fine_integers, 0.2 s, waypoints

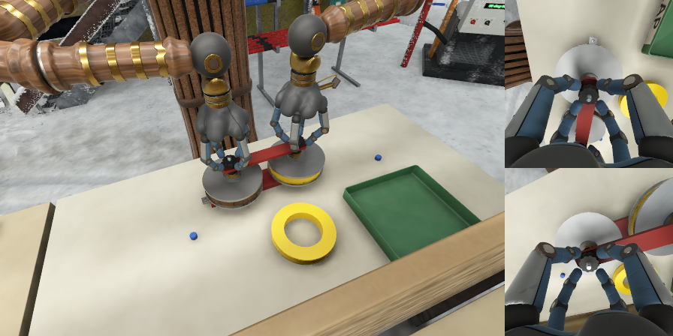R 531 -102 146, 0 0 -100, 90 43 0, 48, tips 0 -34 179, 33 0 179, 0 34 179, -33 0 179. L 532 108 145, 0 0 -100, 62 79 0, 47, tips 0 34 179, 33 0 179, 0 -33 179, -33 0 179. Base. Camera 1024 -192 627, -66 21 -73, 36 93 -6
53060,-10199,14623,-16785,-26549,-16,4779,0,-3354,17888,3330,30,17854,31,3385,17864,-3348,-31,17892,53185,10798,14499,-10261,-29680,-9,4743,0,3374,17876,3302,-29,17861,-3,-3329,17910,-3345,7,17923,0,0,0

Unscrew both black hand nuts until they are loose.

53067,-10094,14557,-22033,-22380,-6,4809,0,-3374,17895,3271,29,17858,28,3397,17859,-3278,-30,17842,53169,10911,14509,-16321,-26821,-4,4682,0,3382,17875,3335,-37,17874,2,-3315,17914,-3333,8,17927,8,2,-1
